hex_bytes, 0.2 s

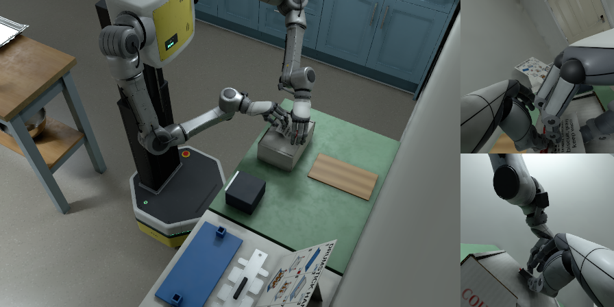R 191 1319 1192, 65 70 -32, 66 -72 -22, 19, tips 15 31 134, 25 66 135, 7 66 136, -11 67 131. L 235 1325 1130, -8 93 -37, 4 37 93, 58, tips 13 -15 134, 25 -88 135, 6 -89 135, -12 -89 132. Base. Camera 1449, -1 78 62, 100 1 0

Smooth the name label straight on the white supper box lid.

7FF7E880D988833808D4480180D8008008008008008008008008008008008008008008008005147FF8118018008008008008008008008008008017FF7FE
